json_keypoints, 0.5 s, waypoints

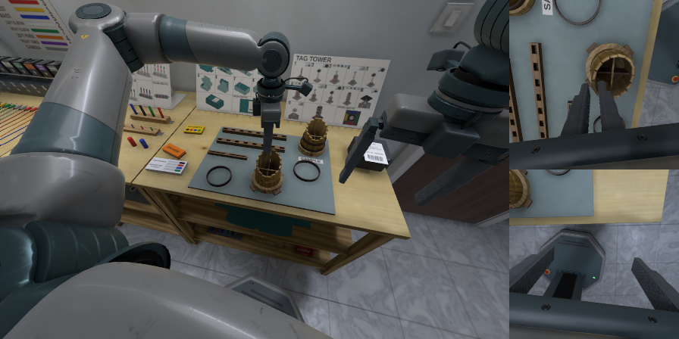R 399 -130 244, 0 0 -100, 0 -100 0, 128. L 530 149 145, -1 -1 -100, -93 -36 1, 14. Base. Camera 127 29 521, 60 24 -76, 37 -93 0
{"right": {"points": [399.5, -129.9, 364.4, 399.2, -56.0, 244.3, 399.1, -204.0, 244.5]}, "left": {"points": [531.0, 149.4, 265.3, 514.0, 142.3, 145.5, 546.1, 154.8, 145.1]}, "base": [0.0, 0.0, 0.000]}

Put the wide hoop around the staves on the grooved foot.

{"right": {"points": [399.4, -129.7, 364.4, 399.3, -55.9, 244.3, 399.2, -203.9, 244.5]}, "left": {"points": [562.9, 79.3, 280.4, 530.7, 67.2, 160.6, 593.9, 92.1, 160.3]}, "base": [0.3, 0.2, 0.000]}
